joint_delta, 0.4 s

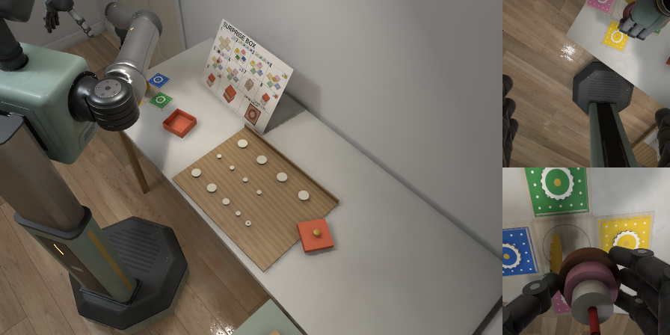R joints 90 -9 -116 55 -69 17 -8, 568 65 101, -6 2 -100, -96 27 7, 52, tips 0 -33 145, 23 29 146, 0 37 147, -23 30 146. L joints 131 39 -107 118 -84 32 -105, 449 184 396, 0 0 -100, 0 -100 0, 126, tips 0 76 145, 23 -74 147, 0 -74 147, -23 -74 147. Torso joints 806. Base. Camera -494 -779 1252, 55 17 -82, 31 -95 1

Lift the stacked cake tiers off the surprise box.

R505512490507502505470485t500512498i500497500m500488498r500497500 L500499500500500500500500 B500500500
